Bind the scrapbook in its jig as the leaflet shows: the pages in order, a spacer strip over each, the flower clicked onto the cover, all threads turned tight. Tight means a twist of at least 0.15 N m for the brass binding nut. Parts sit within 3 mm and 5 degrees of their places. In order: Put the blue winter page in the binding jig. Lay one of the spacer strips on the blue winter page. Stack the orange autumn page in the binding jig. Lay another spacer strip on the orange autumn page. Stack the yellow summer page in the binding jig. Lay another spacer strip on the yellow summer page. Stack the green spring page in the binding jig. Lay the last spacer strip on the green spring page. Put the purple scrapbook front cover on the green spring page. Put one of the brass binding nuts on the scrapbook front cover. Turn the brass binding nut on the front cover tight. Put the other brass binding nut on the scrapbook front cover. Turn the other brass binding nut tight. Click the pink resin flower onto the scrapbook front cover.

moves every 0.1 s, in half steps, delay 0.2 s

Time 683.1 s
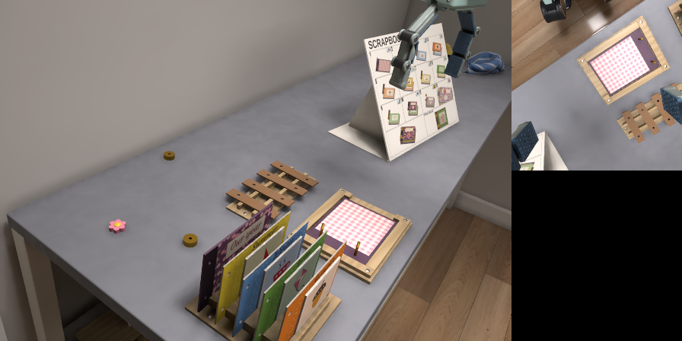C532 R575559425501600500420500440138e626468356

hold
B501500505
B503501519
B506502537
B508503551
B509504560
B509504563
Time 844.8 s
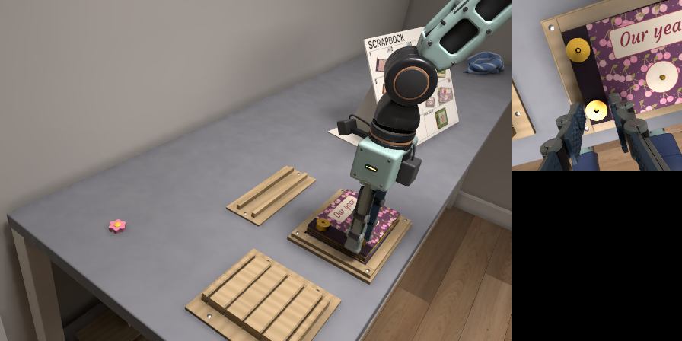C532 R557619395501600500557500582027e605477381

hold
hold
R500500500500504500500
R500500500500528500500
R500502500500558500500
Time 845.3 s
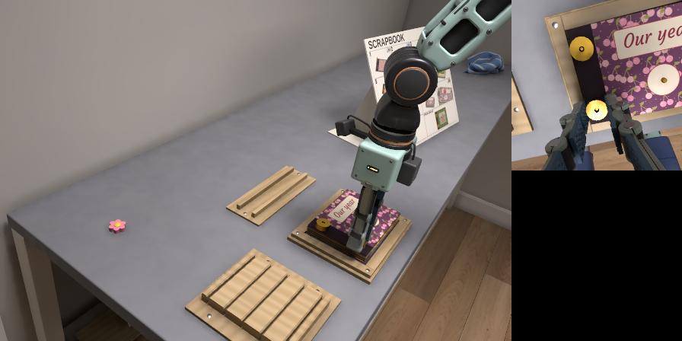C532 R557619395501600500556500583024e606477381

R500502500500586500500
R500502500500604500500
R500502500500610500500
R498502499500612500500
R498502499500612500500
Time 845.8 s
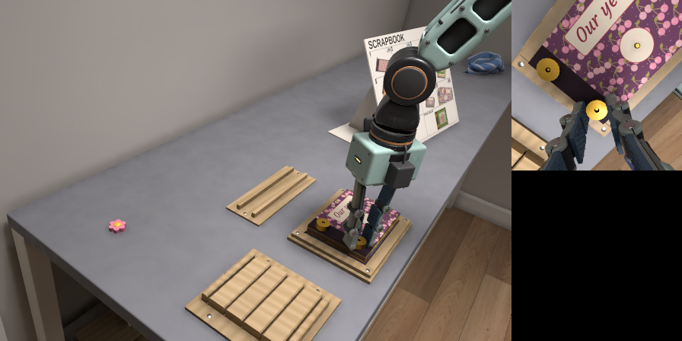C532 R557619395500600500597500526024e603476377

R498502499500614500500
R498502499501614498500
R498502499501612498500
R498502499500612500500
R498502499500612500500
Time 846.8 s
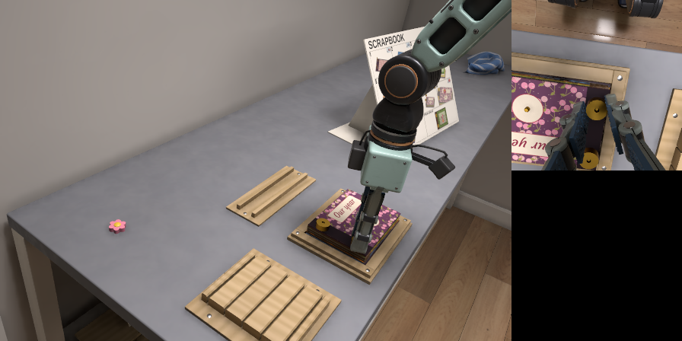C532 R557619395501600500468500405024e595475366

R498502501500612500500
R498502501500612500500
R498502501500612500500
R498502501501612498500
R498502501501612498500
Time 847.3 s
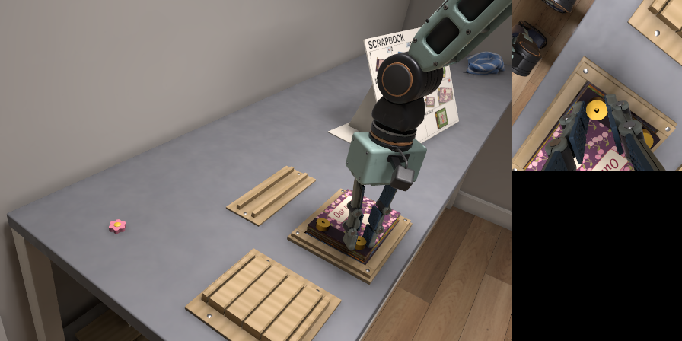C532 R557619395500600499401500483024e591476361

R499502502502612501500
R499502502502612501500
R499502502501612498500
R499502502501612498500e474512466
R500502500501612498500
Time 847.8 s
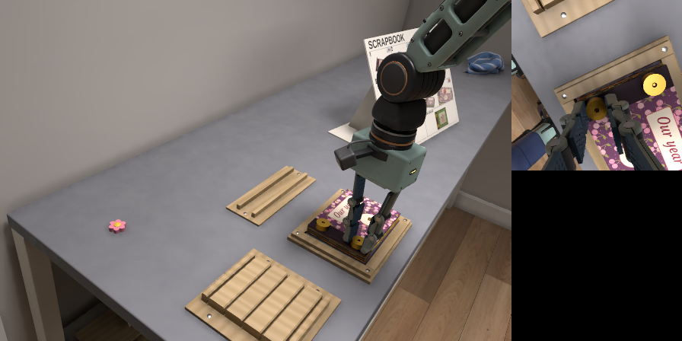C532 R557619395500600499439501579024e587477354

R500502500500612500500
R500502500501612498500
R500502500501610498500
R500502500501594498500
R500502500500572500500
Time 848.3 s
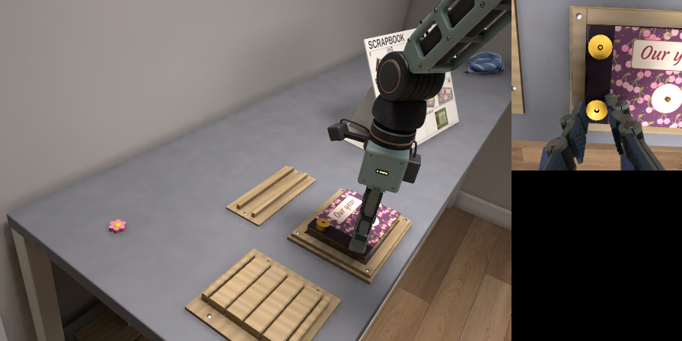C532 R557619395500600499540501592024e581480346

R500502500500540500500
hold
hold
R498502499501500498510
hold
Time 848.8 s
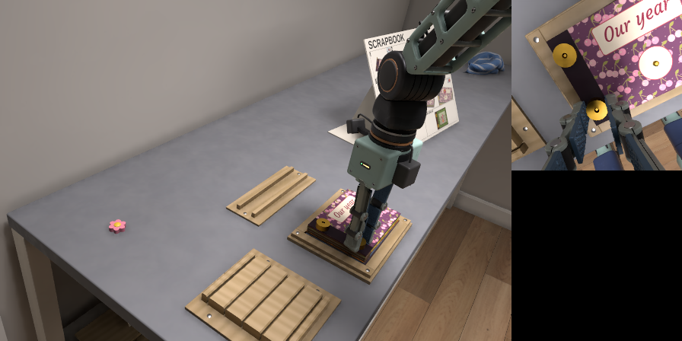C532 R557619395500600499576500565024e577482341

R500502500500498500500
hold
R500500500500494500500
R498500499500472500500
R500500500500444500500
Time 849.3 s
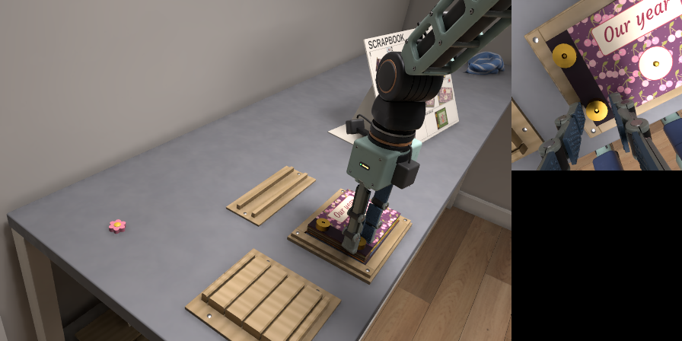C532 R557619395501600499575500566034e576483341

R502500501500418500500
R500500500499402502500
R498498499499394502500
R500500500500392500500
R500500500500390500500
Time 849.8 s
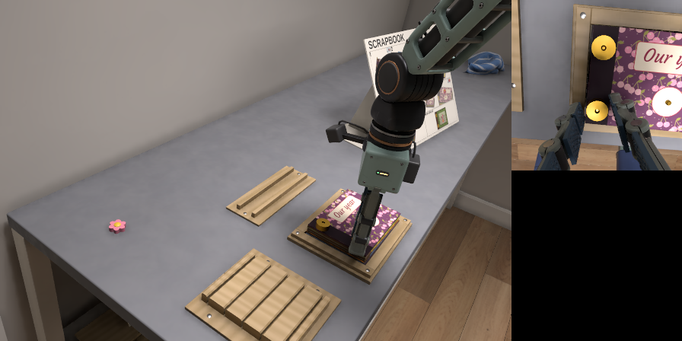C532 R556619395500600499517500599034e580480346

R499500502499392502500
R502498501499394502500
R500498500500392500500
R500500500500392500500
R500500500500394500500
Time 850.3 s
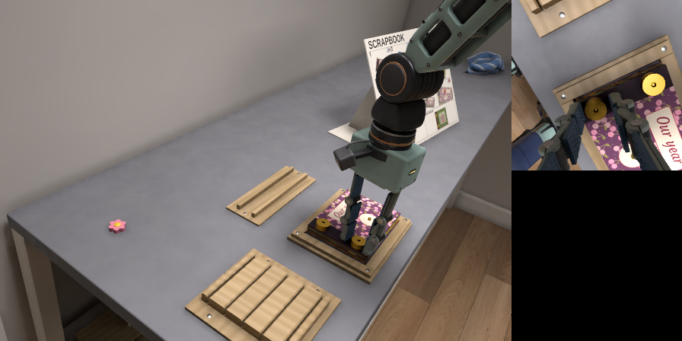C532 R557619395500600500423500564034e587477354

R500500500500392500500
R500500500500392500500
R500500500500392500500
R500500500498392499500
R500500500498392499500
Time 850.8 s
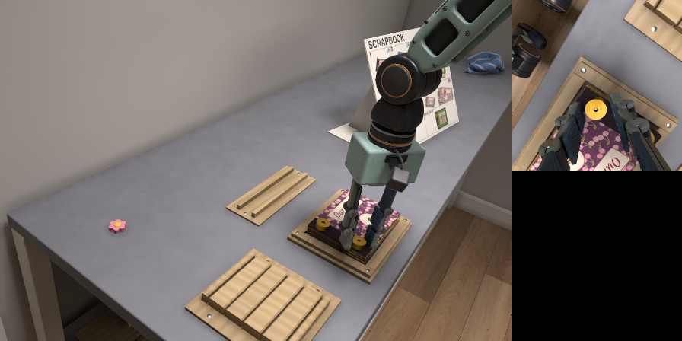C532 R557619395501600500409501458034e592476361

R500500500499394502500
R500500500499394502500
R500500500500392500500
R500500500500392500500
R500500500500392500500
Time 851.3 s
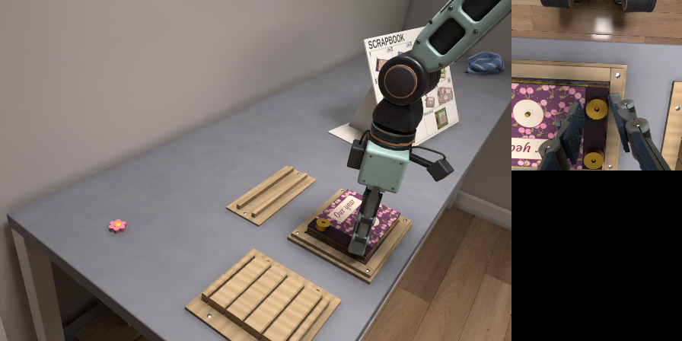C532 R557619395500600500480500402034e595476366

R502500501500394500500
R500500500500394500500
R501500498500392500500
R500500500500392500500
R500500500500392500500
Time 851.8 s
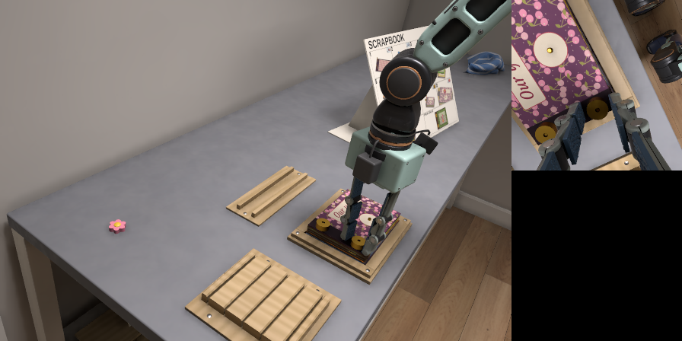C532 R557619395501600500574499433034e599476371

R500500500499392502500
R500500500499392502500e512502518
R500500500500392500500
R500500500500392500500
R500500500500396500500
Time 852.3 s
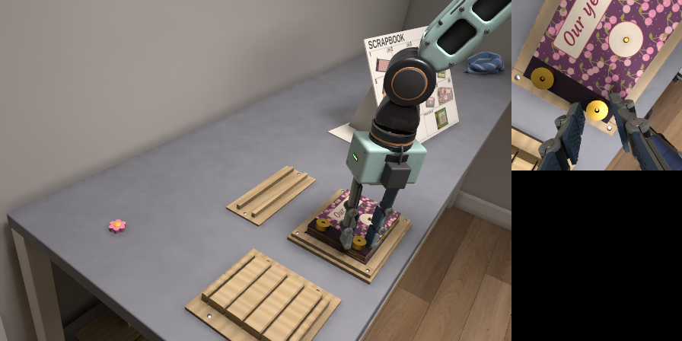C532 R557619395500600500592500539034e603476377

R500500500500410500500
R500500500500432500466e519508528
R500500500500464500500
R500500500500488500500
hold
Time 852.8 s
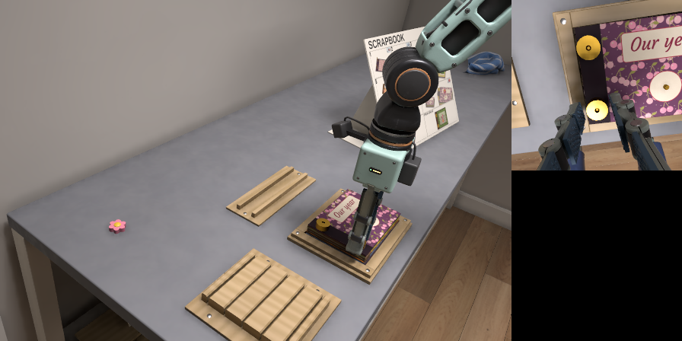C532 R557619395501600500544500590031e607478383

hold
hold
R500500500500506500500
R500500500500530500500
R500500500500558500500
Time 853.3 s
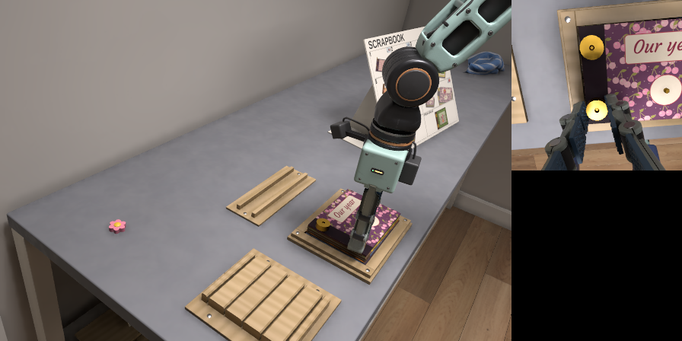C532 R557619395501600500543500590024e607478384

R500500500500584500500
R500500500500604500500
R500500500500610500500
R500500500500612500500
R500500500500612500500
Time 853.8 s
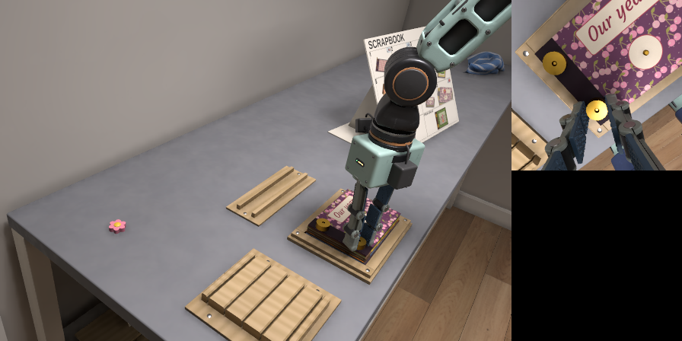C532 R557619395501600500592499539024e605477380

R498500499500612500500
R498500499500612500500
R498500499500610500500
R498500499500614500500
R498500499500612500500
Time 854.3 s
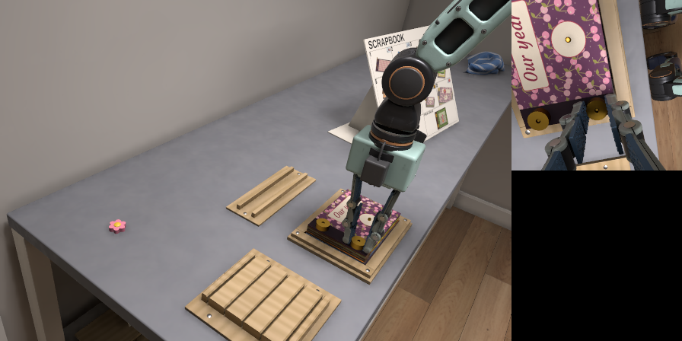C532 R557619395500600500578500438024e600476373

R498502501500612500500
R498502501500612500500
R498502501500614500500
R498502501500614500500
R498502501500612500500
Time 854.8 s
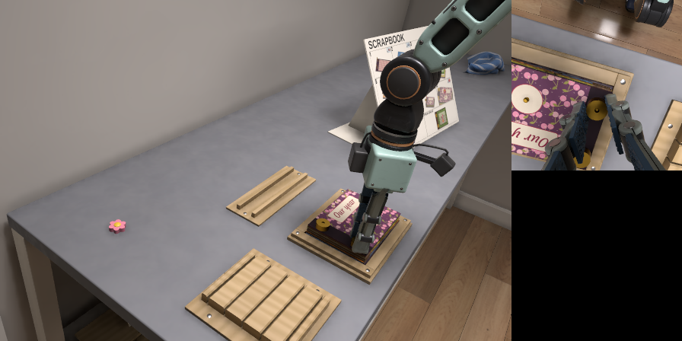C532 R557619395500600500482500402024e597475368

R498502501500612500500
R498502501500614500500
R497502503500614500500
R499502504500612500500
R499502504500612500500
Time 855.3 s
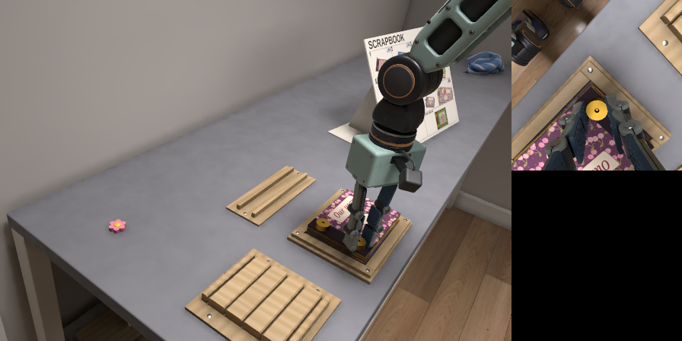C532 R557619395500600500405500469024e593476362

R499502502500612500500
R499502502501612498500
R499502502501612498500
R499502502501612498500
R499502502501612498500
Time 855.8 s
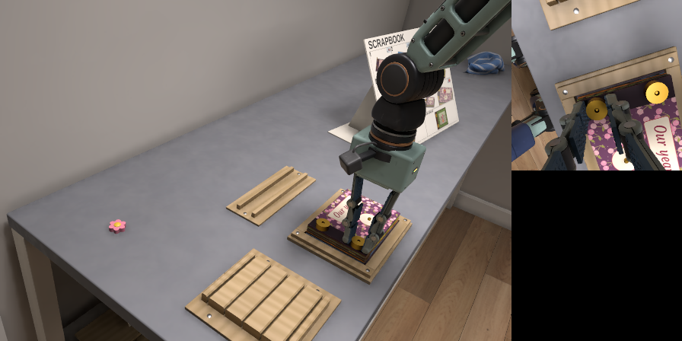C532 R557619395500600499428501569024e588476357

R499502502501612498500
R500502500500612500500
R500502500500610500500
R500502500500594500500
R500502500501576498500
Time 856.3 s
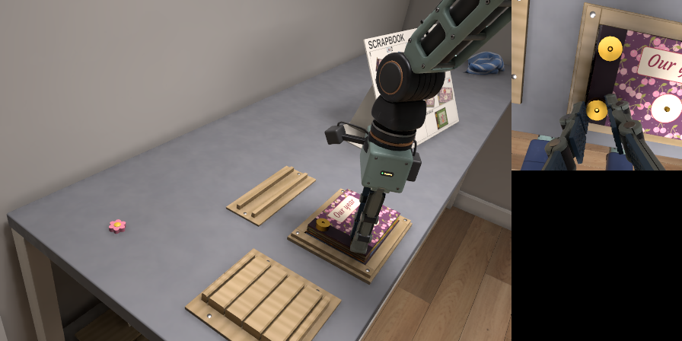C532 R557619395500600500526500597024e583479349

R502502501501550498500
R500502500500530500500e488508484
R500502500500516500500
hold
hold
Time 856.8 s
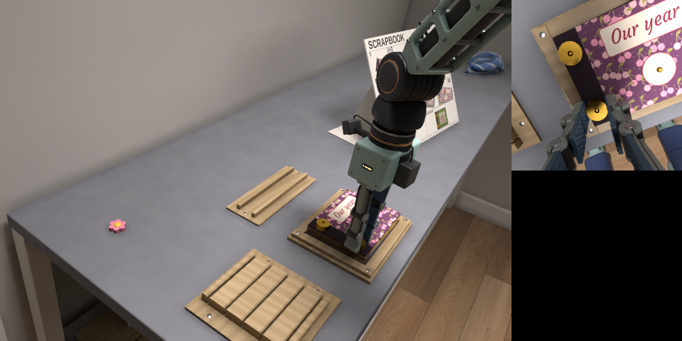C532 R556619395500600500571500571023e579481344

R500502500500506500500
R500502500500508500500
R500502500500506500500
hold
hold
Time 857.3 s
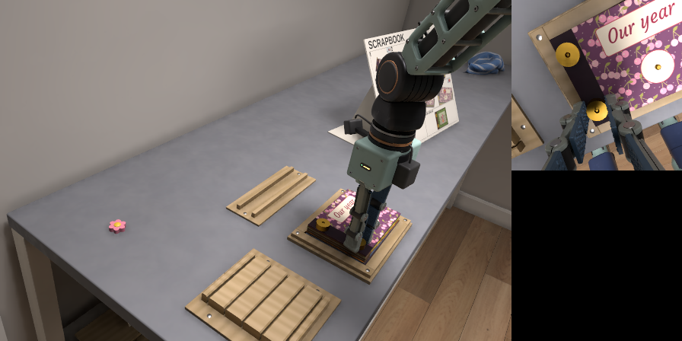C532 R556619395500600500573500568023e578482343

R500502500500502500514
hold
hold
hold
hold
hold
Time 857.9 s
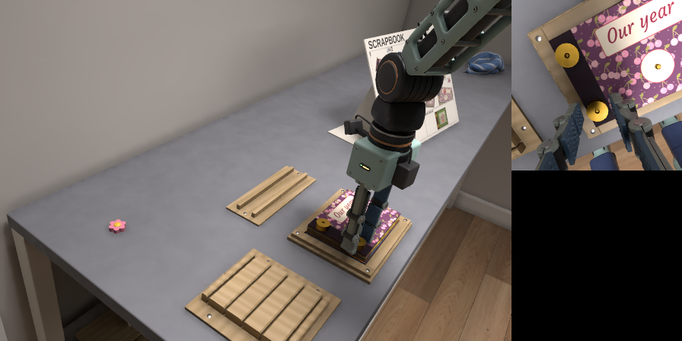C532 R556619395500600500574500568037e578482343

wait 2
R484482500500496500500
R460468501499492502500
R432478504501484504500
R409496506503478505503
R401504505503476505500
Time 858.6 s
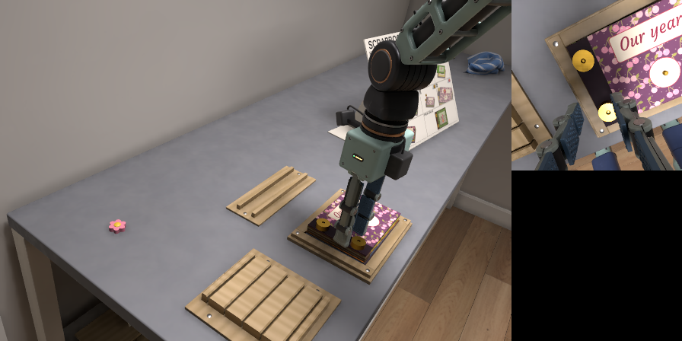C532 R550615395499600500571501571038e579481341

R399502505502476507500
R399502505502476509500
R397502504502476507500
R399502505502476507500
R399502505502476509500
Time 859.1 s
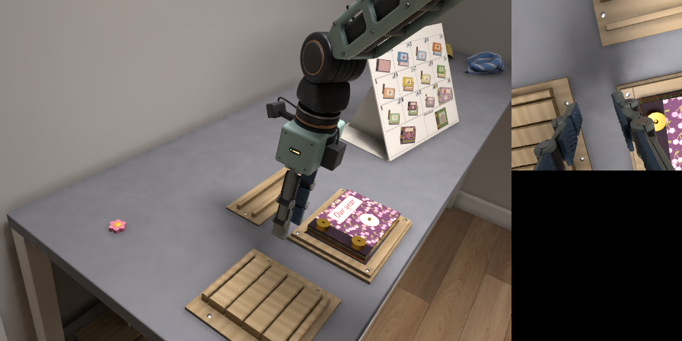C532 R523615397494600501552502585041e569488341

R398502507502476509503
R398502507502476507500
R399502505504476507500
R401502505504476509500
R398502507502476509500
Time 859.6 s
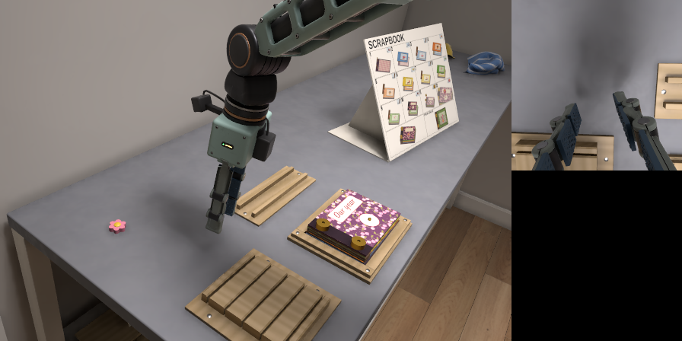C532 R495616398490599501531502595044e558499345

R400502507502478509500
R397502504502476509500
R396502506502476509503
R396502506502476509500
R407502507502478509500
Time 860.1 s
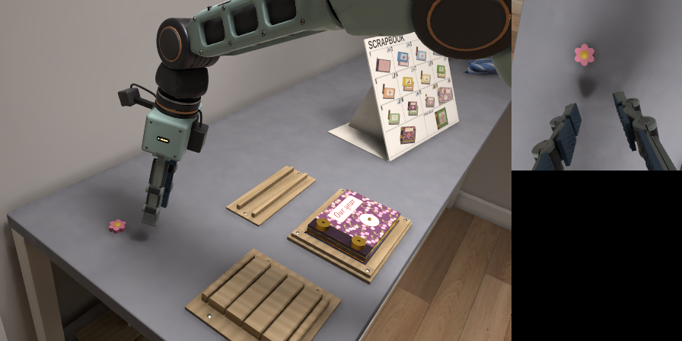C532 R467617400484599500509501600044e548514352

R443502505502486507500
hold
hold
hold
hold
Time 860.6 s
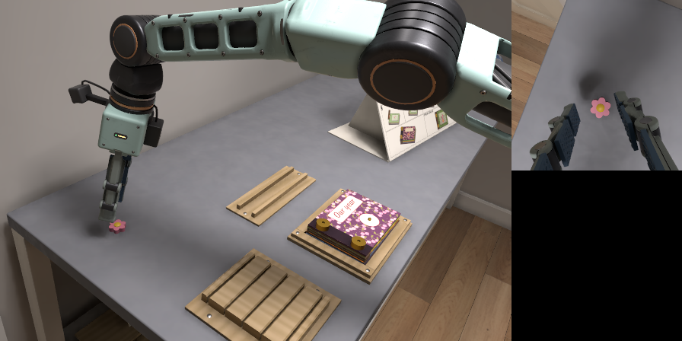C532 R451617401480598499496500600047e542532362

hold
R500506500498478506500
R501512502497456510500
R505516504495448511500
R504516501494448513497
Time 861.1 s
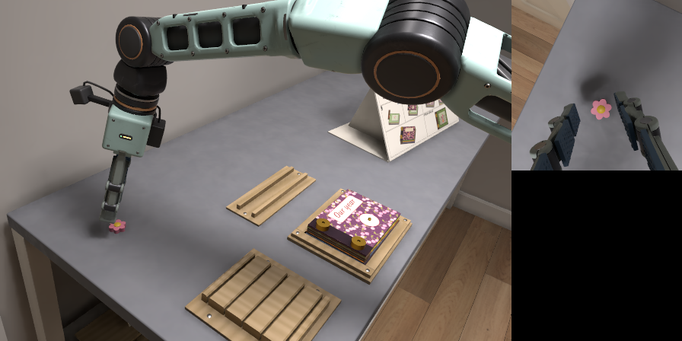C532 R451618401477597496484500599047e542530362

R504520501497450512500
R504526501497454510493
R502530501496470507500
R499526502497488503500
R500520500
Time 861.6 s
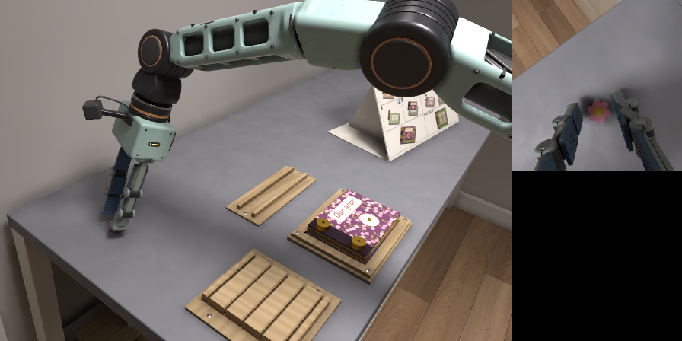C532 R452625401473594480441500580040e545533374

R500512500
R500506500
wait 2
R500502500
R500498500
R500496500
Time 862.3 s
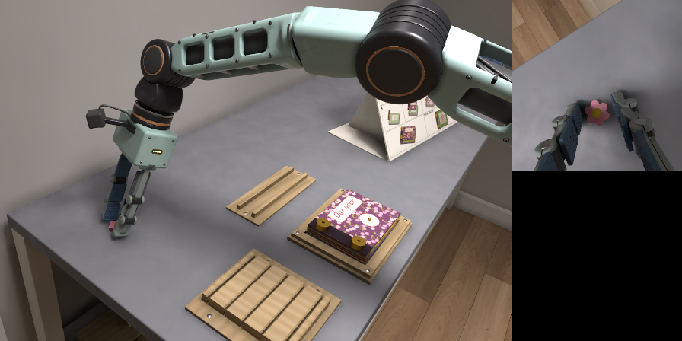C532 R452627402473594479439500580040e544535374

hold
hold
R500500500500500500460
hold
hold
hold
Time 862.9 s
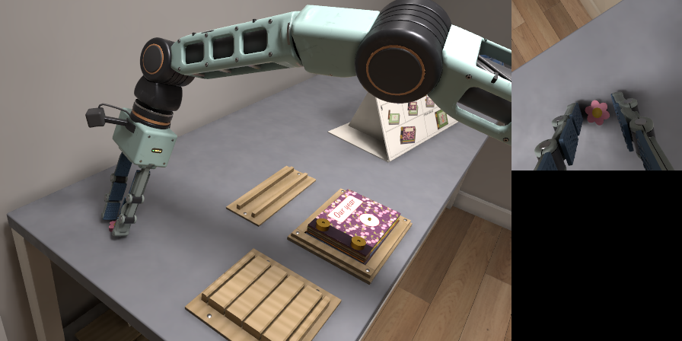C532 R452627402473594479440500580037e544535374

hold
hold
hold
hold
R500468500
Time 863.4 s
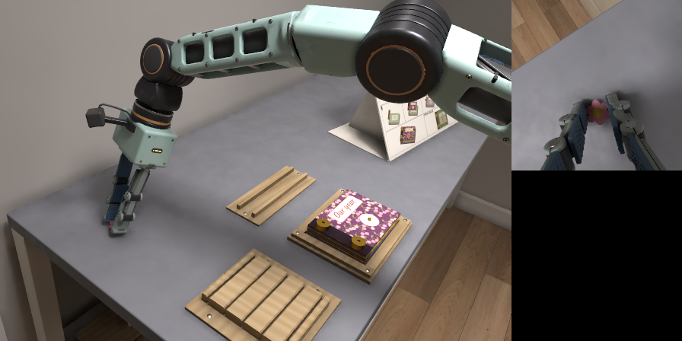C532 R452627402473594479440500580026e544535374

R504438501
R530434504502498501500
R558454508500496500500
R584474511499494498500e535418487
R600490516499492498500
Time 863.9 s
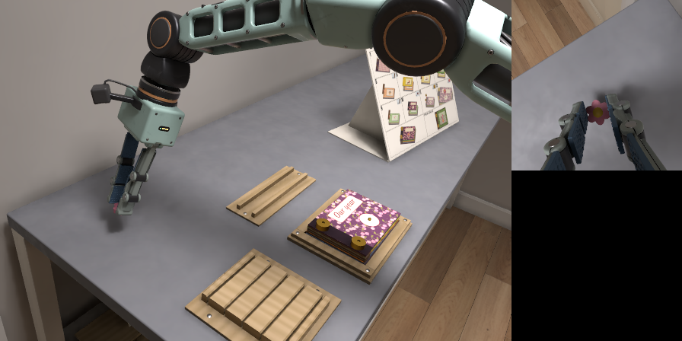C532 R457616402472594479439499579026e547526373

R602498514501492498500
R605498517501492498500
R606496515499490498500
R605496517499490498500
R605498517499492496500
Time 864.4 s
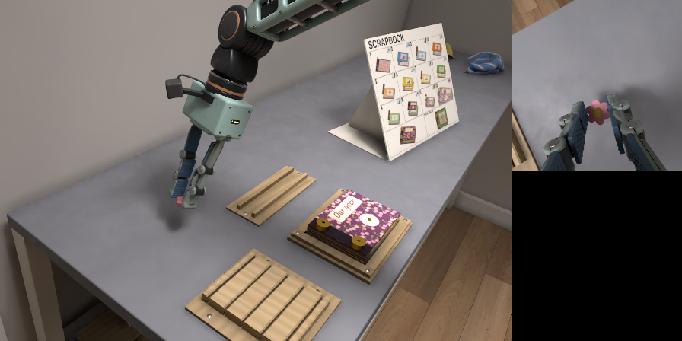C532 R484613406473594477434499575026e559504372

R605498517499492496500
R603498519501492498500
R605498517501492498500
R603498517499492498500
R603498517499492498500
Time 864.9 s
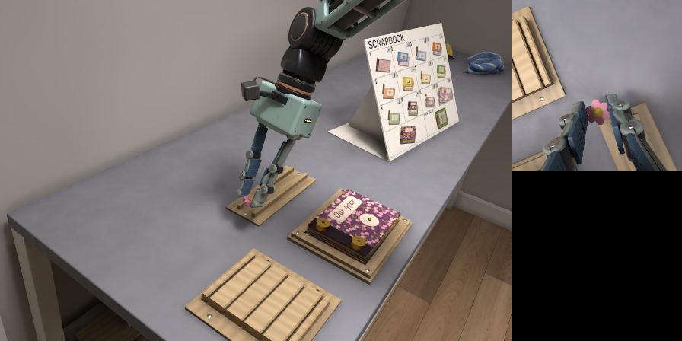C532 R513612410476594476428499570026e572492374

R603498519499492498500
R605498517501492498500
R605500517501492498500
R603500517499492498500
R603502517499492498500
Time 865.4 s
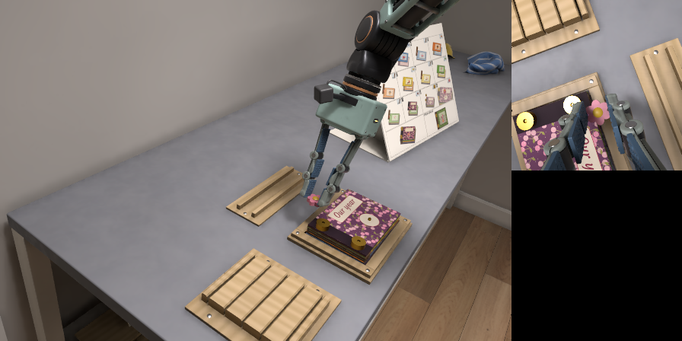C532 R542611414478594474423500564026e585484377

R599504517501492498500
R577516513501492498500
R554524509499494498500
R526518503499496498500
R508506502
